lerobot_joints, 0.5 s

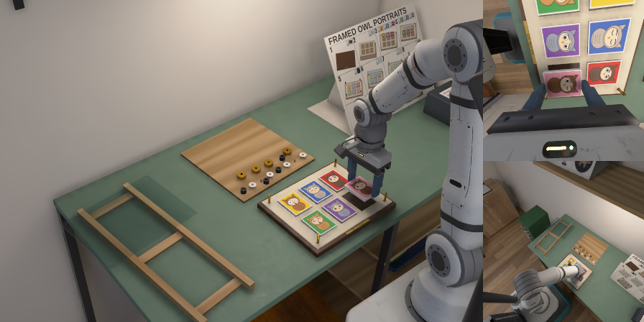R joints 13 10 134 -4 38 -103, 399 -89 68, -3 -3 -100, 100 5 -3, 69. Torso joints 508. Base. Camera -319 810 1032, 63 -46 -63, -58 -81 0
{"j1.pos": 13.3, "j2.pos": 9.6, "j3.pos": 133.8, "j4.pos": -3.6, "j5.pos": 37.7, "j6.pos": -103.1, "grip.pos": 62, "t1.pos": 507.9, "forward.pos": 0.0, "left.pos": 0.0, "turn_left.pos": 0.0}

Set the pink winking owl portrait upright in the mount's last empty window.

{"j1.pos": 13.3, "j2.pos": 13.6, "j3.pos": 134.7, "j4.pos": -3.7, "j5.pos": 33.3, "j6.pos": -102.9, "grip.pos": 52, "t1.pos": 507.9, "forward.pos": 0.2, "left.pos": 0.0, "turn_left.pos": 0.0}
